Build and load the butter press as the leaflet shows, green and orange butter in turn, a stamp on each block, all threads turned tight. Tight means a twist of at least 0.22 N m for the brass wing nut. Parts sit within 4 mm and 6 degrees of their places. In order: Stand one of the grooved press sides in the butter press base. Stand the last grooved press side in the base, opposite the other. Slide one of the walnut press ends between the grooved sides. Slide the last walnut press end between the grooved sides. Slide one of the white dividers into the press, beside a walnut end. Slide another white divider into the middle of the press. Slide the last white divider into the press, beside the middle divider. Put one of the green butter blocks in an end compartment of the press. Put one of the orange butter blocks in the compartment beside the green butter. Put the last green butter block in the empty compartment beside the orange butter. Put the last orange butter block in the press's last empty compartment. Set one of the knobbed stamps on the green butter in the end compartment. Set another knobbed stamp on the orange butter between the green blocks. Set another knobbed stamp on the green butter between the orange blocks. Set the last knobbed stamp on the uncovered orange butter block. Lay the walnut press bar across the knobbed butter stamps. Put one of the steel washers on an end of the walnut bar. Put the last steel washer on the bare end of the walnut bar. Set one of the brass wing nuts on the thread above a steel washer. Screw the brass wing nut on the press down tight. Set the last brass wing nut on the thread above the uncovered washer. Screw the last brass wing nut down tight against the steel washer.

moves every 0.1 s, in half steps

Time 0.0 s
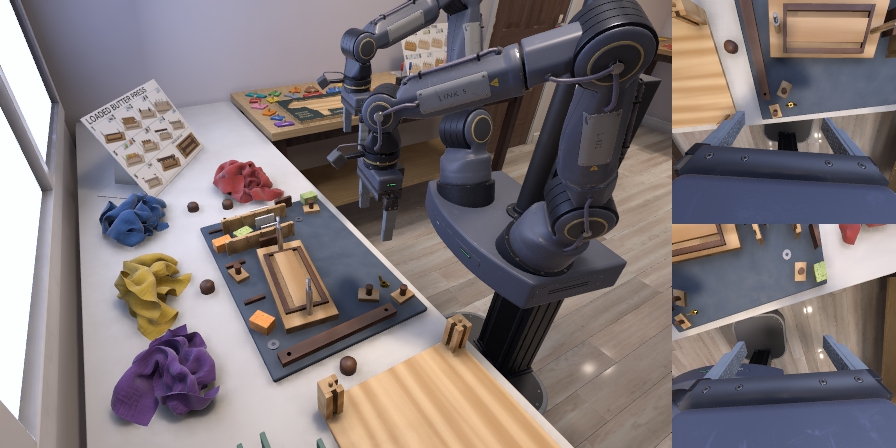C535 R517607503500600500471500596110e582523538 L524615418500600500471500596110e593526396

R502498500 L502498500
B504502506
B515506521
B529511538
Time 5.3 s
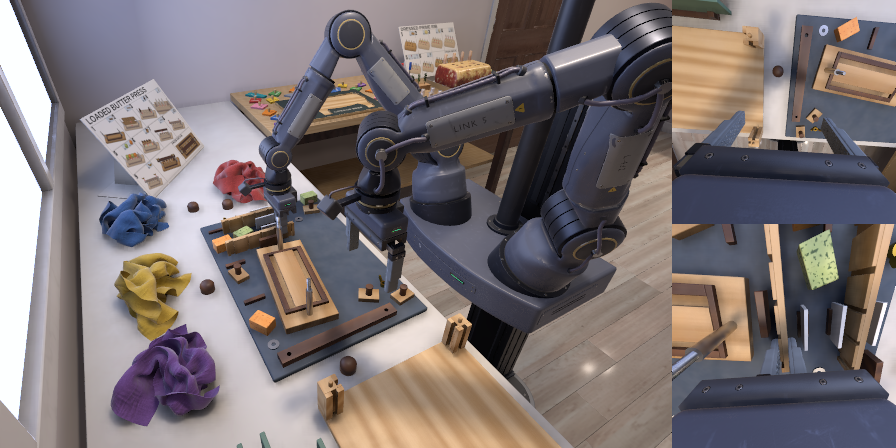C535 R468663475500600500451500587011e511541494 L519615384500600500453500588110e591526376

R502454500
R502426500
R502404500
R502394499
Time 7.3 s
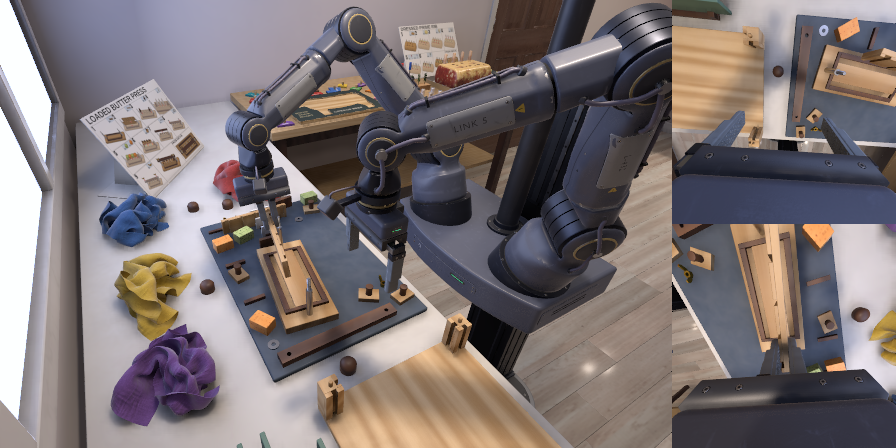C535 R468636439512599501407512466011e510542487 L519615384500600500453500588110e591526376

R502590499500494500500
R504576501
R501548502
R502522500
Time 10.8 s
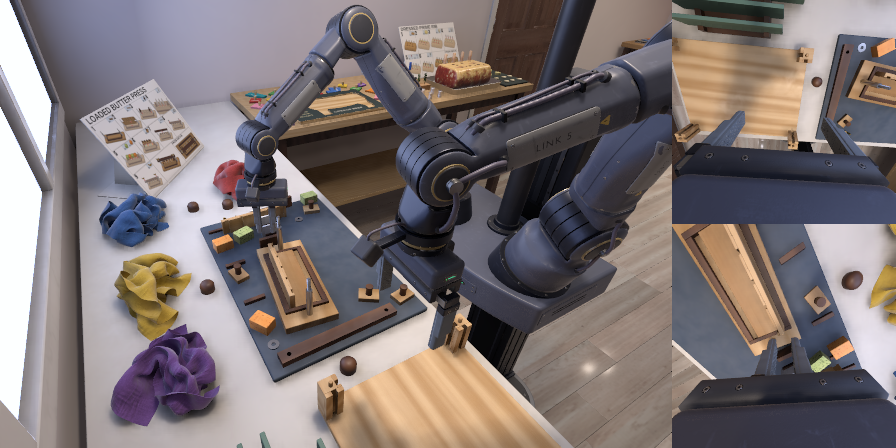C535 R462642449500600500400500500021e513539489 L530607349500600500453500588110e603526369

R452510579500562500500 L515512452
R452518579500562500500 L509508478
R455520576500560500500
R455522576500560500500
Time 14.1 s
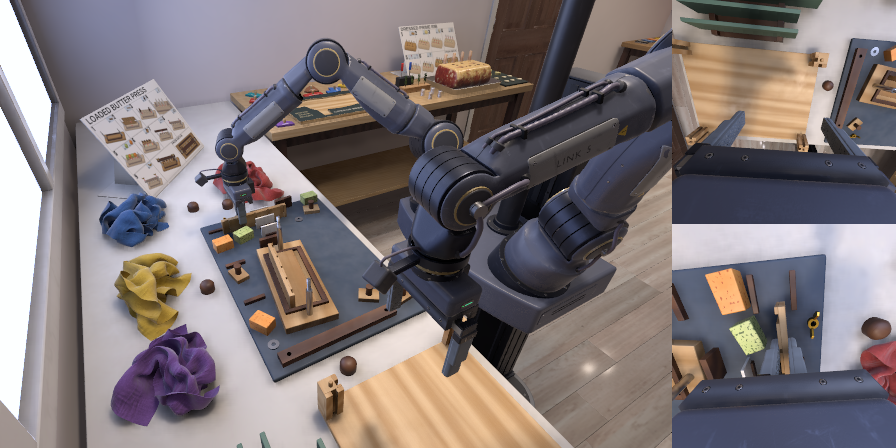C535 R438662486500600500451500587011e499555495 L532609342500600500453500588110e603526367

R502442500
R502416500
R505402497500510500500
R510398492499532498500
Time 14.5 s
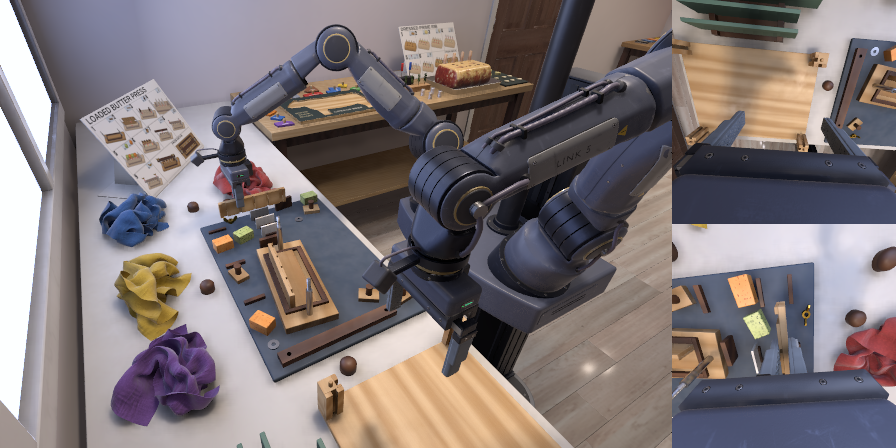C535 R438646485500600500454500589011e505547496 L532609342500600500453500588110e603526367

R524412479497548497500
R543430459497554497500
R561450443497556497500
R571466435496558499500
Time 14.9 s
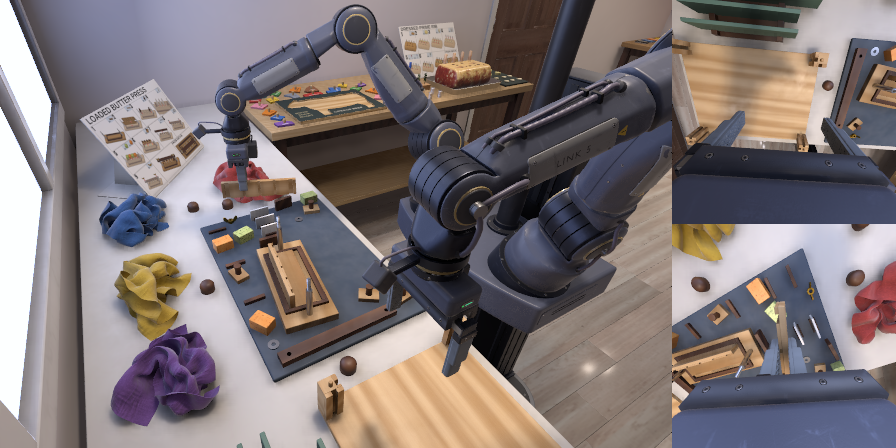C535 R447630477501600497492503600011e515537494 L532609342500600500453500588110e603526367

R574476431496560499500
R574480429496560499500
R571482433496558499500
R572480431496560501500
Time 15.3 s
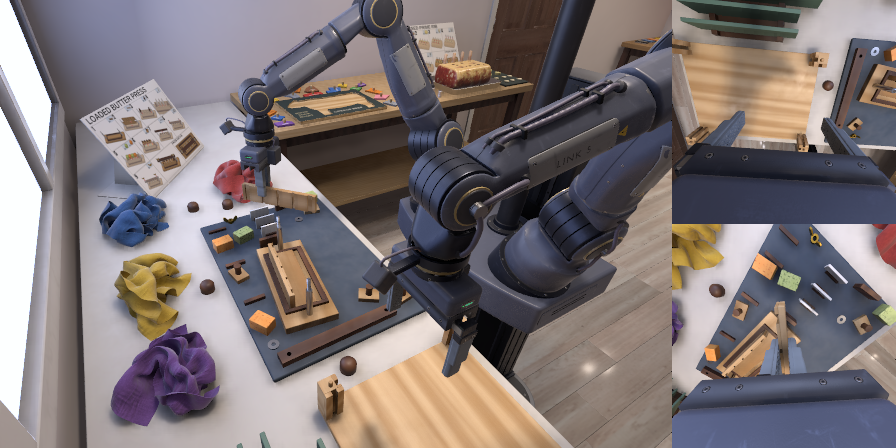C535 R462626462499600494536506593011e527529491 L532609342500600500453500588110e603526367

R571480433496558501500
R571480433496558501500
R569494436496558501500
R564518439496560501500
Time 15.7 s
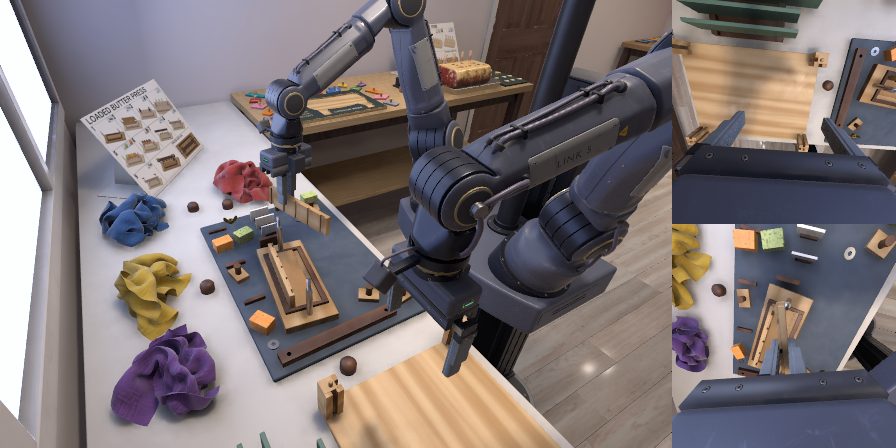C535 R478623447494600492573509568011e537524488 L532609342500600500453500588110e603526367

R548550454495556503500
R526578477497550503500
R510594494498536501500
R502598499
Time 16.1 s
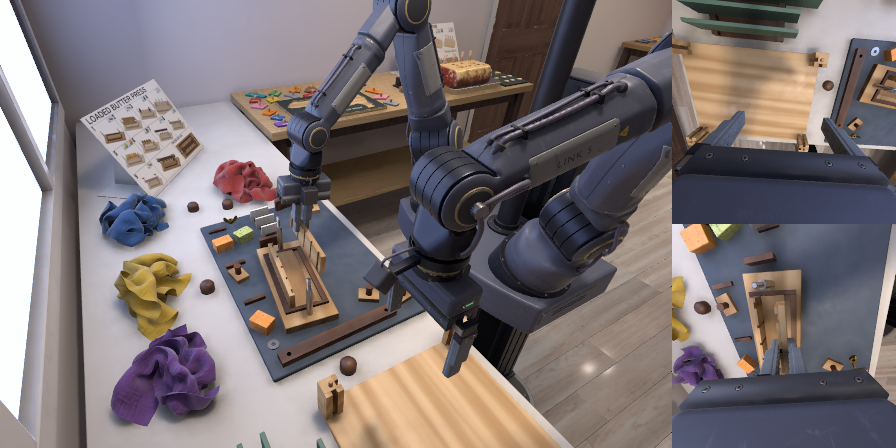C535 R484639440490599493592512537011e535526477 L532609342500600500453500588110e603526367

R502580500
R503558503
R501532502
R501512502
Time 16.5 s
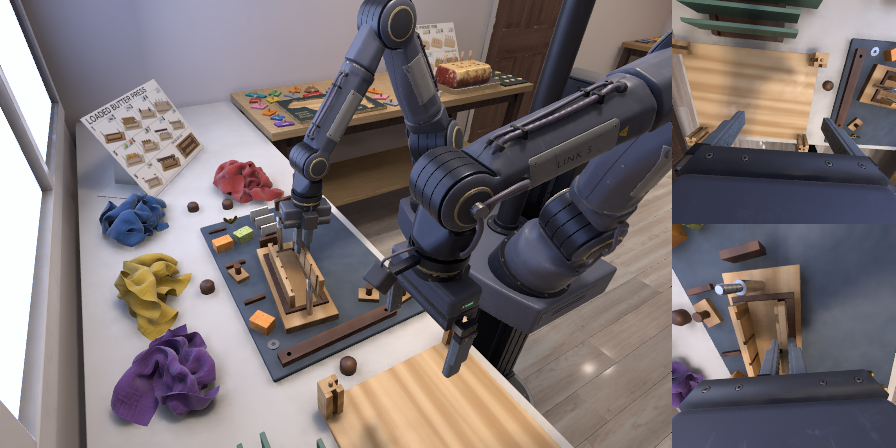C535 R484653440490599493592512536011e528531470 L532609342500600500453500588110e603526367

hold
hold
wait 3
R500500502
hold
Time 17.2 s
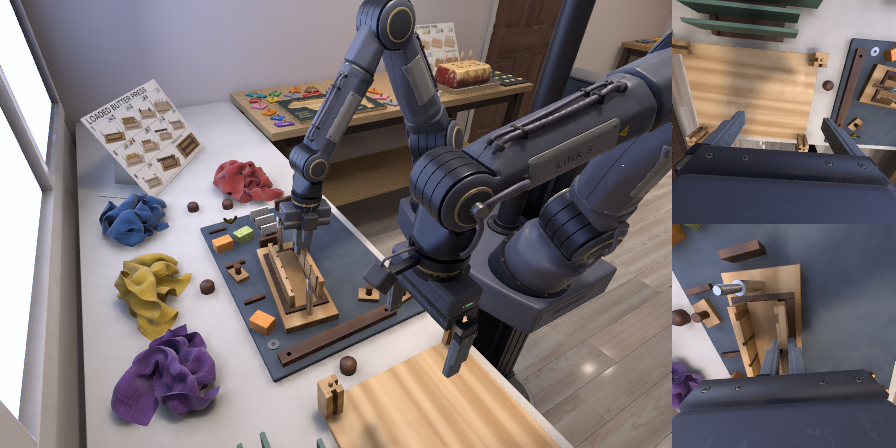C535 R484653440490599493592512536011e528531470 L532609342500600500453500588110e603526367

hold
hold
R501500502
R501504502500502500500
R502508500
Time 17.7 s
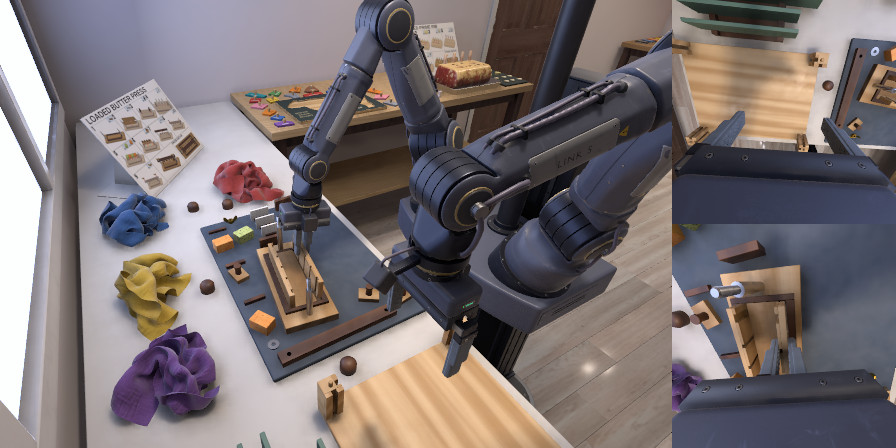C535 R484654440490599493593512536011e528532469 L532609342500600500453500588110e603526367

R500508500
R500506502
R503502505
R504500507
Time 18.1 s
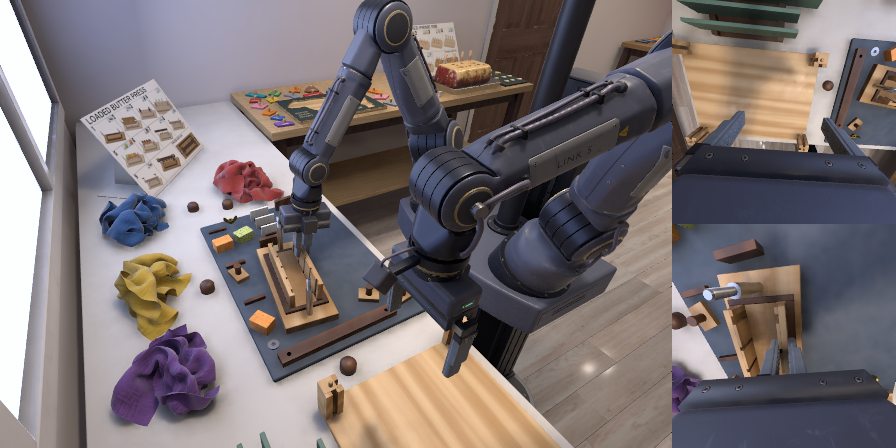C535 R484655441490599493593512536011e527532469 L532609342500600500453500588110e603526367

R503502507502500492500
R499504504506500485500
R499508504508500485500
R500508502509500490500
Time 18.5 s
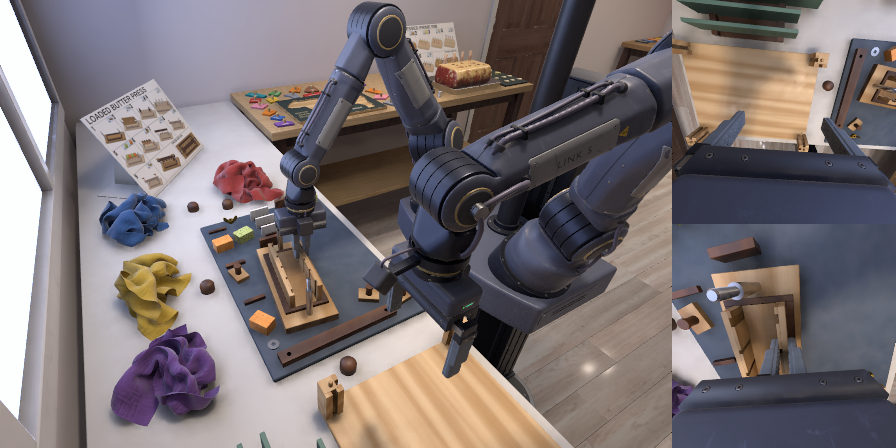C535 R484657440498600496593503536011e524534468 L532609342500600500453500588110e603526367

R500506502508500494500
R501506502504500499500
hold
R501500502502500500500
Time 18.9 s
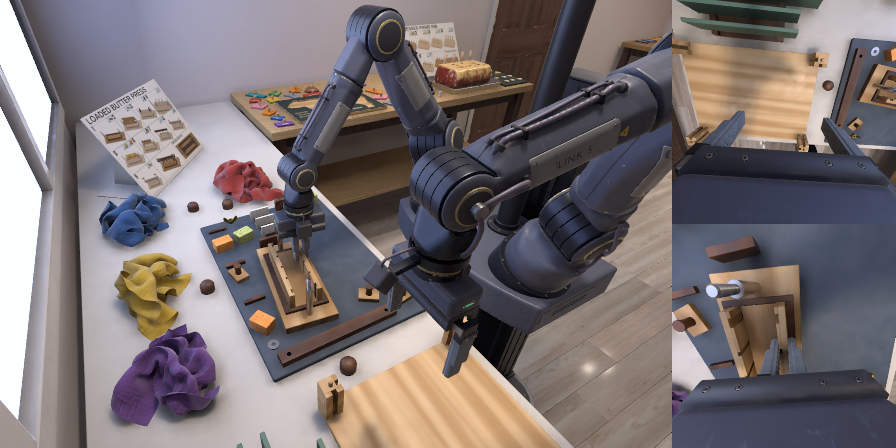C535 R484657440500600499593501536011e523536466 L532609342500600500453500588110e603526367

hold
hold
R501500504502500500510
R501500504502500500509
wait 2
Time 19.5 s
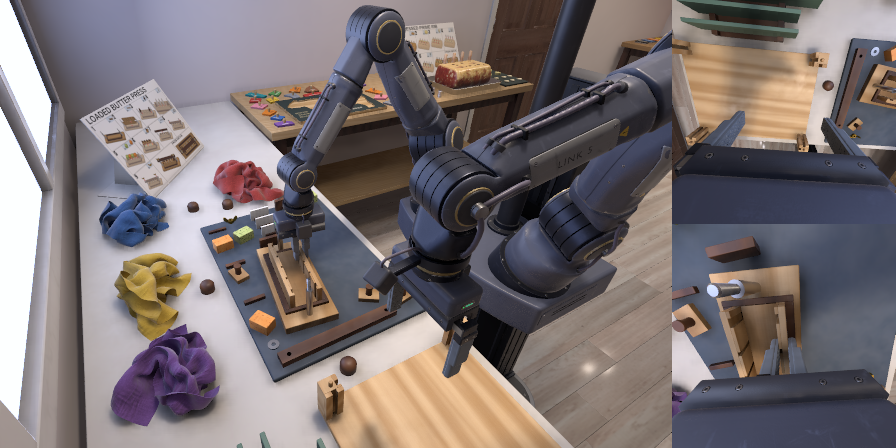C535 R484657441500600500593500536018e523536466 L532609342500600500453500588110e603526367

hold
R500498500500500500500
R500490500
R502472500
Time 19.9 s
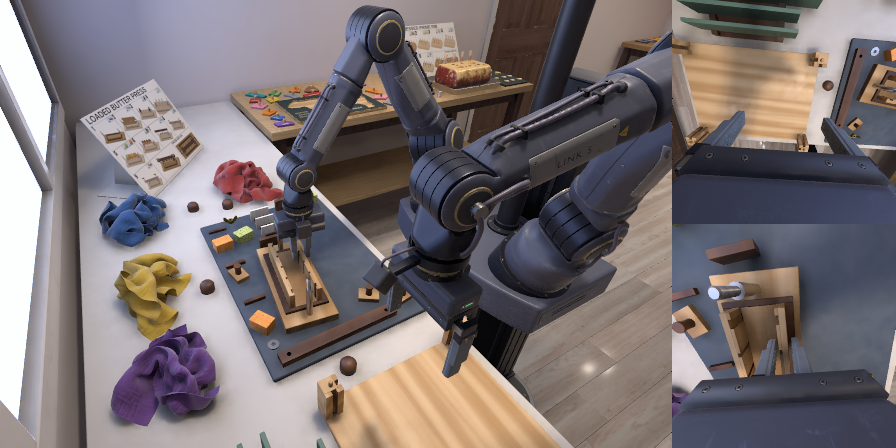C535 R483657441500600500593500536020e523535466 L532609342500600500453500588110e603526367

R501448502500492500500
R501422506500472500500
R495412519500456500508
R490416543500448500500
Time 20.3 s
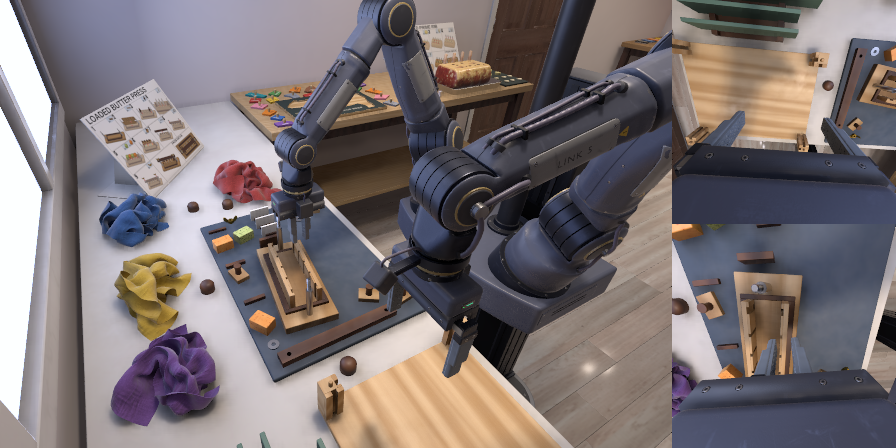C535 R483642442500600500585500553020e530529475 L532609342500600500453500588110e603526367

R484438566500442500500
R482474586500442500500
R479504596500442498500
R477522597500442498500
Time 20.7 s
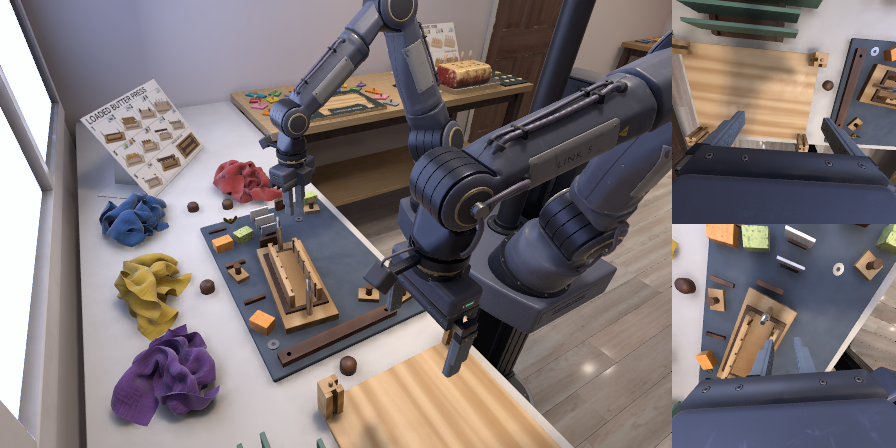C535 R479635460500600500554500584028e532526490 L532609342500600500453500588110e603526367

R478530593500442500500
R478532593500440500500
R477532595500440500500
R478532593500442500500
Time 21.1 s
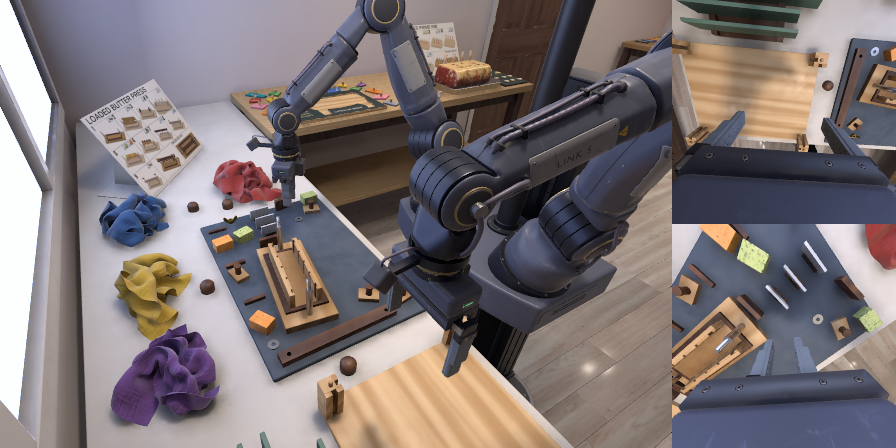C535 R473642480501600500512500599028e527529499 L532609342500600500453500588110e603526367

R478532593500440500500
R478532593500440502500
R479532590500442502500
R481534588500444500500
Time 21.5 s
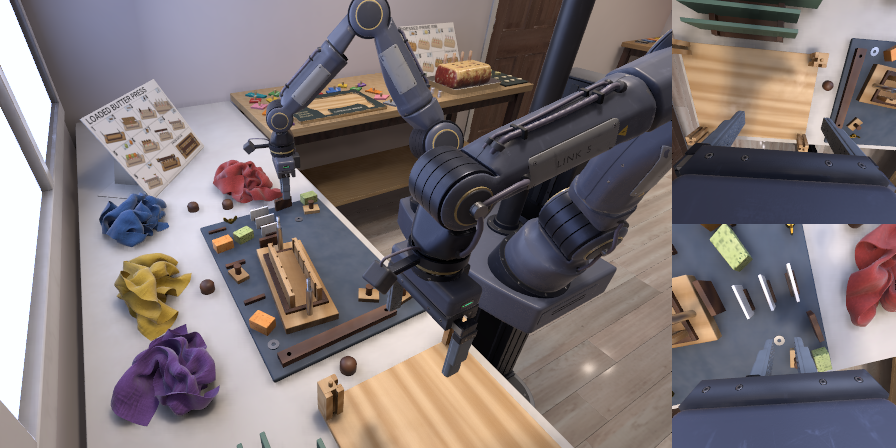C535 R468649501500600499468501595028e522534507 L532609342500600500453500588110e603526367

R484536576500450500500
R488532553501462502500
R494520527501476502500
R500508510
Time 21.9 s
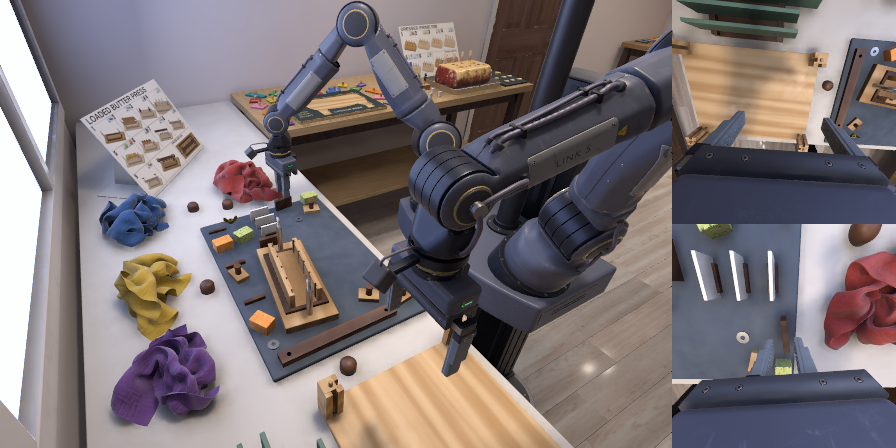C535 R465656513500600500442500581028e517539512 L532609342500600500453500588110e603526367

R501500502500498500500
hold
hold
R500514498
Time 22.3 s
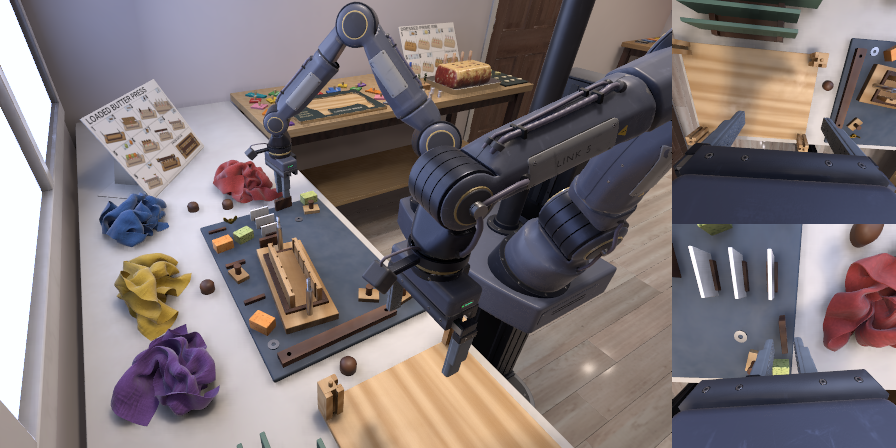C535 R465657513500600500441500581028e517539513 L532609342500600500453500588110e603526367

R500528498
R500530500
R502524500
R502512499
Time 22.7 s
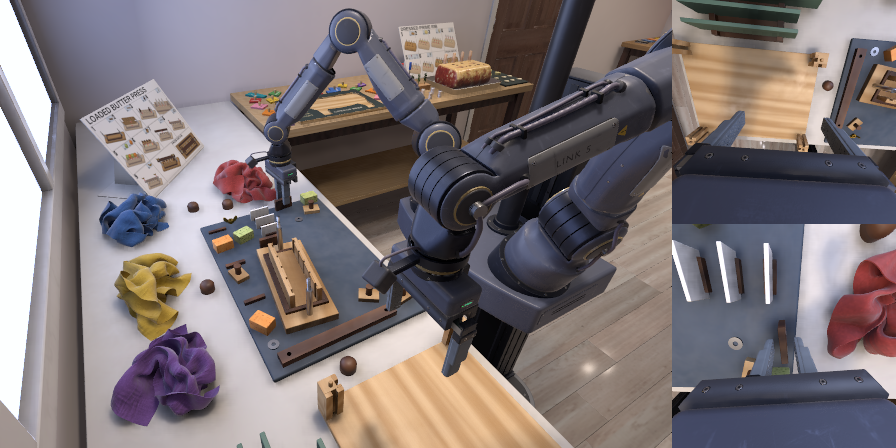C535 R465663513500600500441500581028e513542513 L532609342500600500453500588110e603526367

R502504499
hold
R502498500500500500472
hold
hold
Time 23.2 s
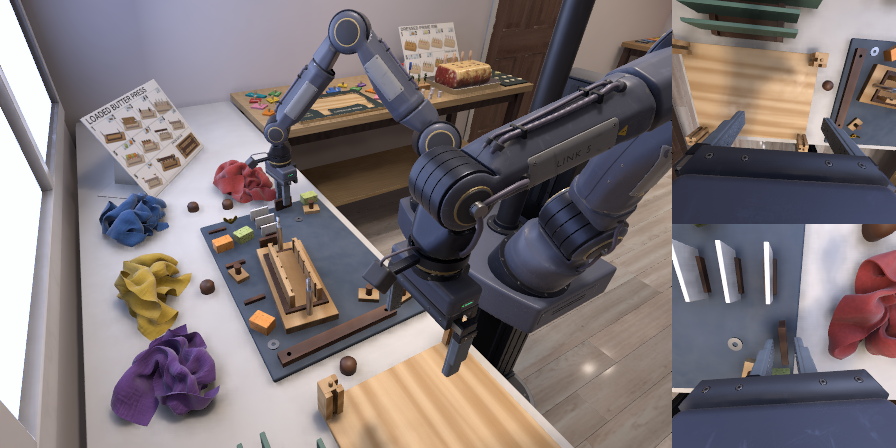C535 R465663513500600500441500581028e513543512 L532609342500600500453500588110e603526367

hold
hold
hold
R502494499
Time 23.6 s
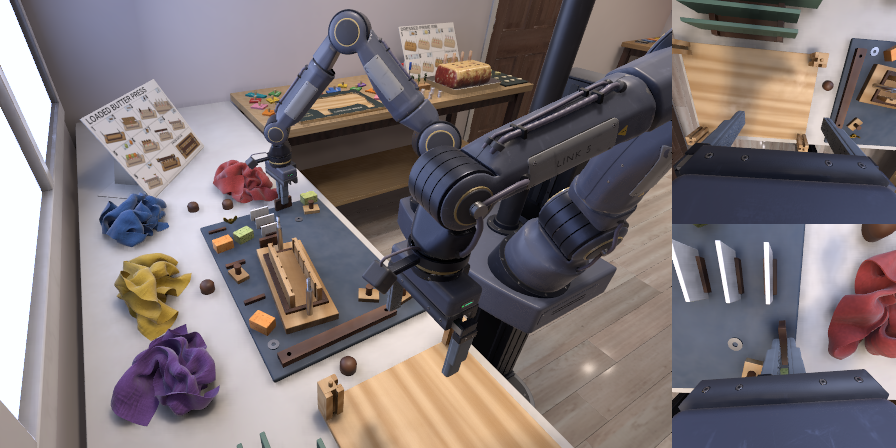C535 R465663513500600500441500581009e513543512 L532609342500600500453500588110e603526367

R501478494
R504460484502502500500
R508446459501506502500
R510438432503508503500
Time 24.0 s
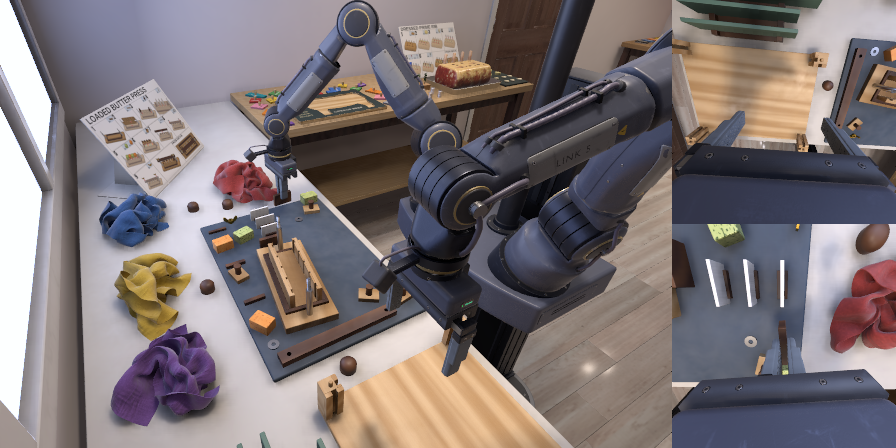C535 R466654506499600501444499583009e518538510 L532609342500600500453500588110e603526367

R513440419504508501500
R513444413504510501500
R512446408503510503500
R513450411503508503500
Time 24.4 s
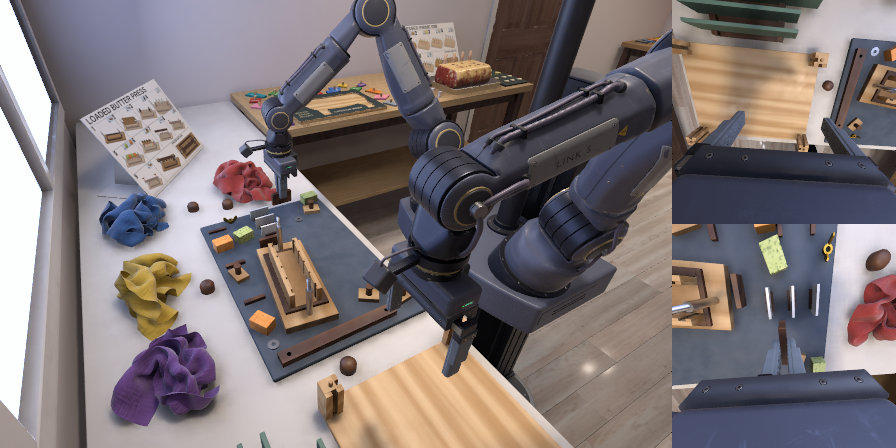C535 R468642487498600504450495586009e524531503 L532609342500600500453500588110e603526367

R513450411504508501500
R512450408504510501500
R512450406503510503500
R513456409503508503500
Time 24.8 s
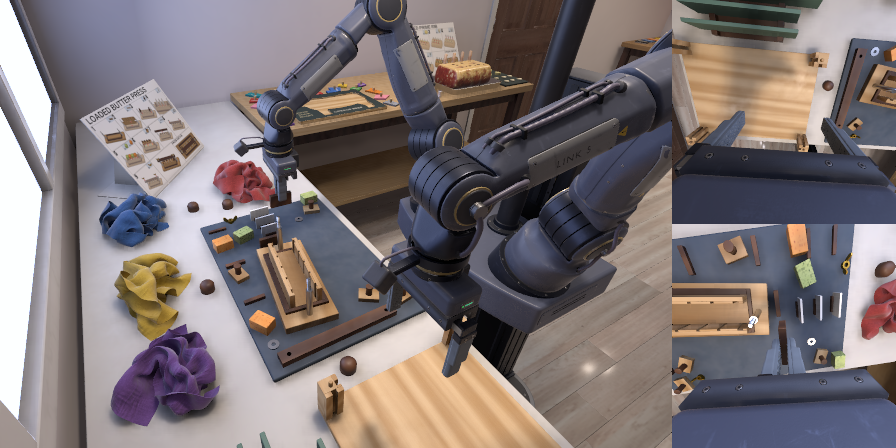C535 R470631467496600507456492589009e528529496 L532609342500600500453500588110e603526367

R514474407503508503500
R512500406504510501500
R508542430504508501500
R509574455503508503500
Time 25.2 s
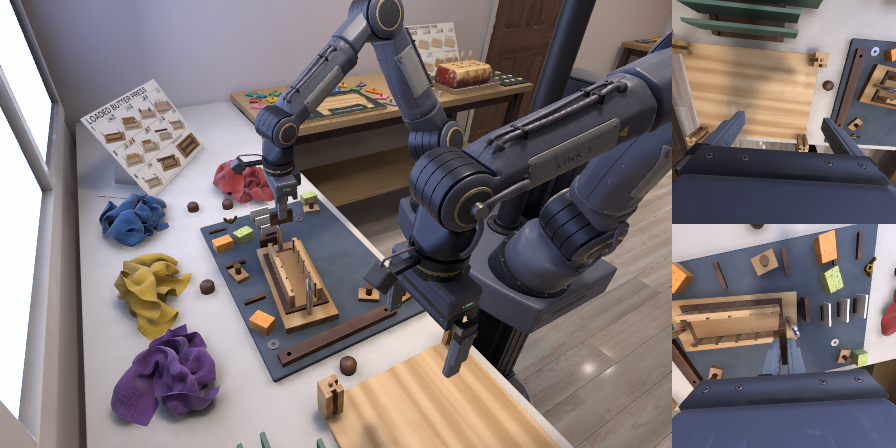C535 R472635449496599511462488592009e525531485 L532609342500600500453500588110e603526367

R505570481501506502500
R503550495501504502500
R502524500
R501506502
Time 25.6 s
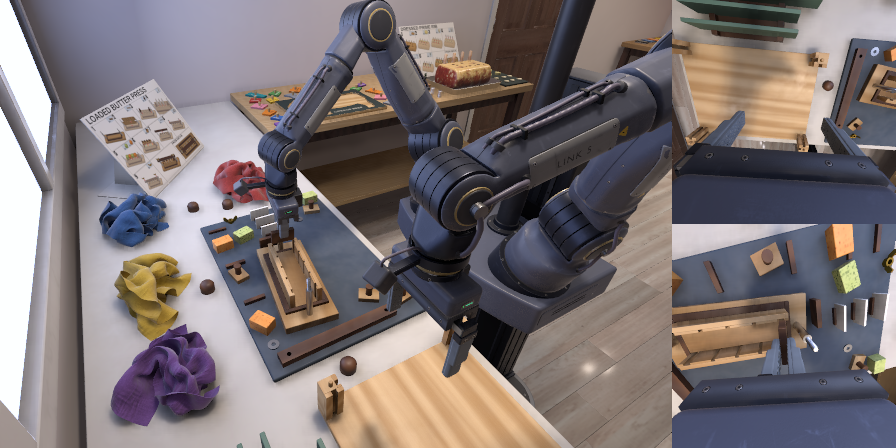C535 R473645447495599513465486593009e520534478 L532609342500600500453500588110e603526367

hold
hold
R502500500
R502504500498500500500
R504508501
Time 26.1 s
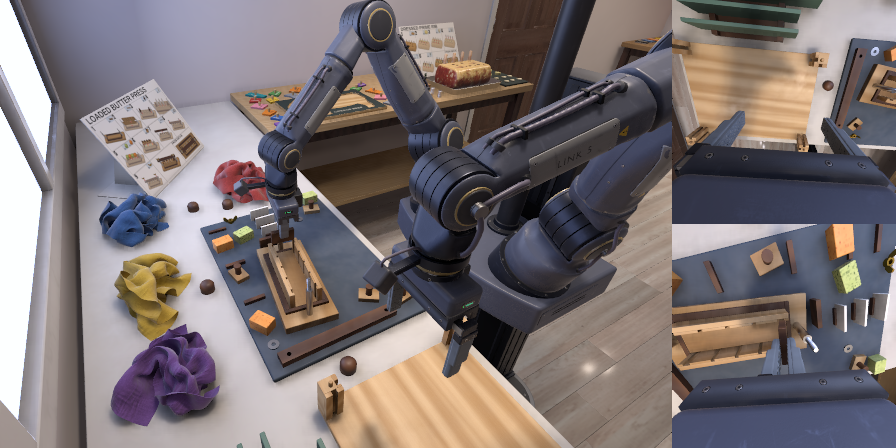C535 R473645447495599512465487593009e520534478 L532609342500600500453500588110e603526367

R503508503498498500500
R501506502500498500500
R502504500
R503502497
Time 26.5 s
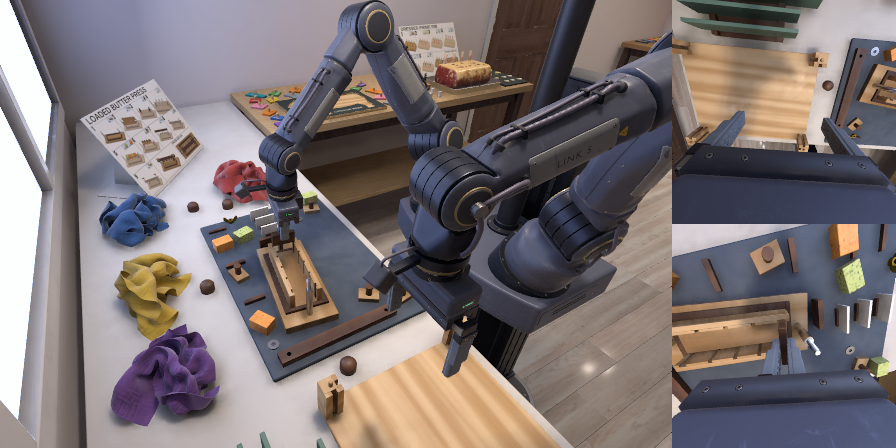C535 R473647447495599512464487592009e519535478 L532609342500600500453500588110e603526367

R503502497498500500500
R502502500491500496500
R501502504485500494500
R501504506483500494500
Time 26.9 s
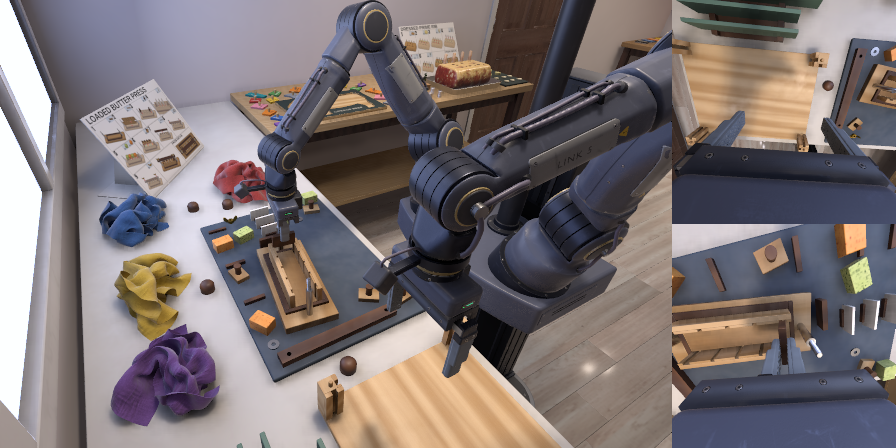C535 R473648447498600506464494593009e518535480 L532609342500600500453500588110e603526367

R501506506487500495500
R500508502492500498500
R502510500
R502510500
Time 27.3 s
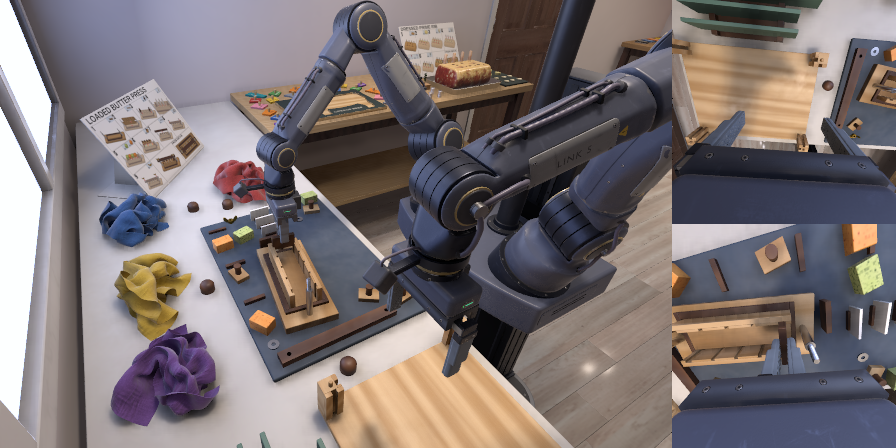C535 R473650448500600500464500593009e516536483 L532609342500600500453500588110e603526367

R502510500
R502510500
R501510502
R501510502
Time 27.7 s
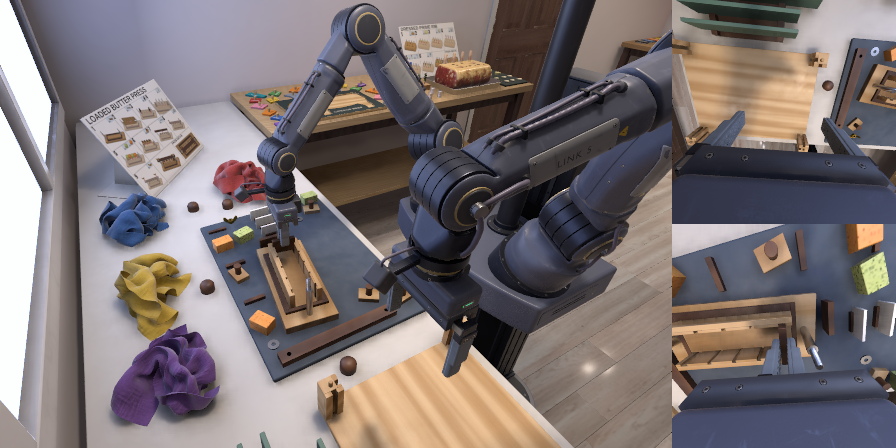C535 R473652448500600500464500593009e515537483 L532609342500600500453500588110e603526367

R502510500
R502510500
R502510500
R502510500
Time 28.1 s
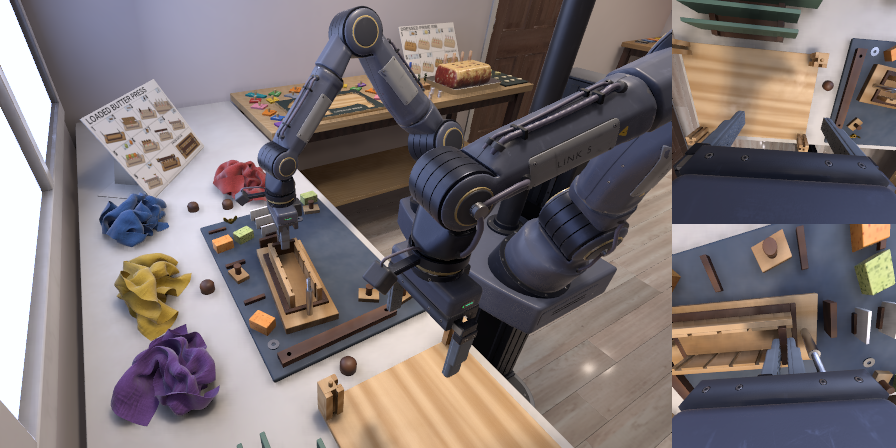C535 R473655448500600500464500593009e514538482 L532609342500600500453500588110e603526367

R501508502
hold
hold
R500500500500500500510
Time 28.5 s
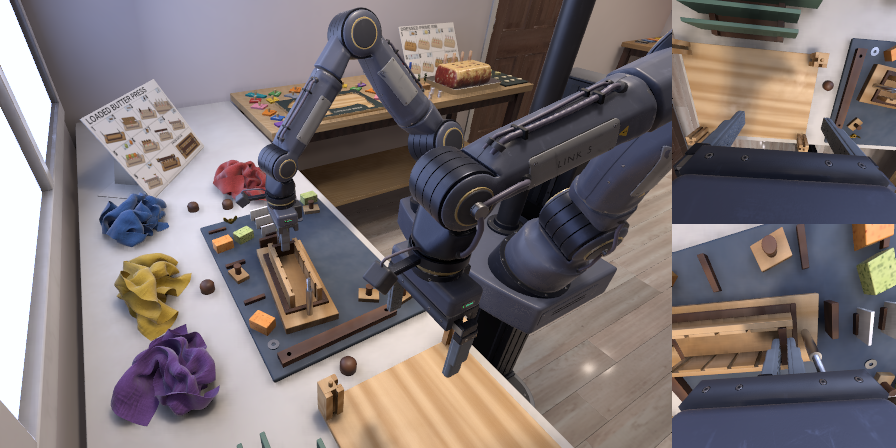C535 R473656448500600500464500593009e514539481 L532609342500600500453500588110e603526367

R500500500500500500509
hold
hold
R501494502
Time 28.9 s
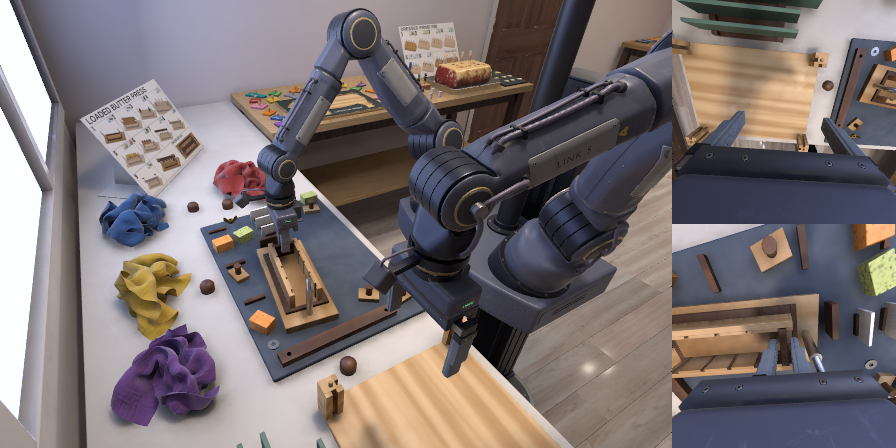C535 R473656448500600500464500593018e513539481 L532609342500600500453500588110e603526367

R501478502
R502456500500500500497
R502430500
R499412506501498496500
